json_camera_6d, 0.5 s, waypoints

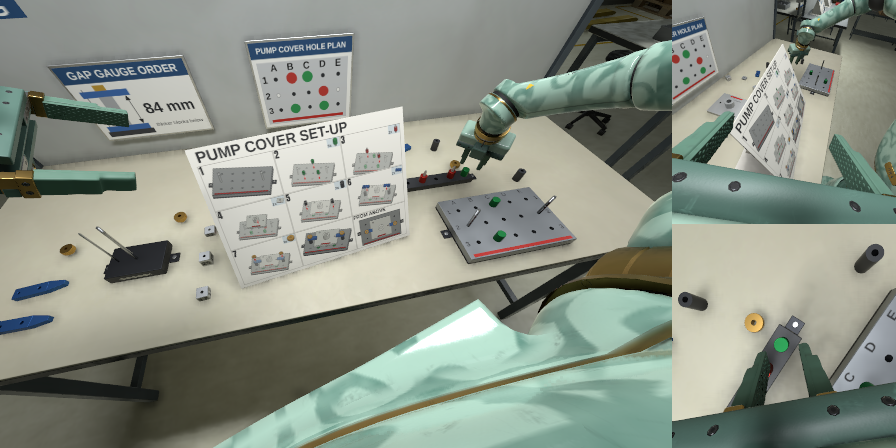R 377 -172 703, 18 32 93, 84 44 -32, 34. L -261 -93 306, 78 -9 62, 45 77 -45, 110. Base. Camera 1390, 0 -60 -80
{"right": {"position": [0.377, -0.172, 0.703], "rotation": [0.514, -0.836, 0.190, 0.838, 0.443, -0.318], "gripper": 0.034}, "left": {"position": [-0.261, -0.093, 0.306], "rotation": [0.433, -0.630, -0.644, 0.446, 0.771, -0.454], "gripper": 0.110}, "base": [0.000, 0.000, 0.000]}

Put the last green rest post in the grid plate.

{"right": {"position": [0.381, -0.160, 0.740], "rotation": [0.520, -0.831, 0.198, 0.837, 0.450, -0.311], "gripper": 0.034}, "left": {"position": [-0.261, -0.093, 0.306], "rotation": [0.434, -0.630, -0.644, 0.446, 0.771, -0.455], "gripper": 0.110}, "base": [0.000, 0.000, 0.001]}
